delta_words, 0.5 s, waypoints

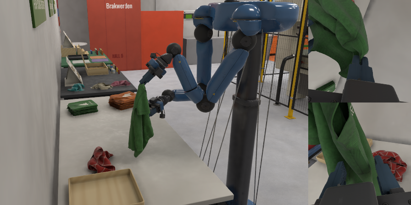R -60 546 1466, -63 24 -74, -76 -1 65, 54. L -58 359 1426, -70 71 -9, -63 -67 -38, 3. Base. Camera 800, 0 31 95, 100 0 0

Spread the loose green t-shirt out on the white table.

R left 3 down 1 near 3 close 16 L right 0 tipaway 0 close 2
